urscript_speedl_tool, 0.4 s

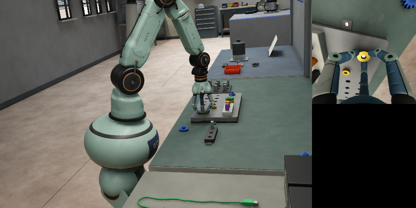R 169 545 1616, -1 100 0, -83 -1 56, 27, tips 0 -21 146, 17 10 146, -20 12 147. Base. Camera 572, -3 29 96, 99 11 0

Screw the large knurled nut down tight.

speedl(in_tool([0.001, 0.000, 0.002, 0.01, 0.00, 1.94]), a=5)
rq_move(234)
set_thumb([0.000, 0.004, -0.003])
set_index([-0.004, -0.002, -0.005])
set_middle([0.005, -0.003, -0.005])
set_base([0.000, 0.000, 0.000])
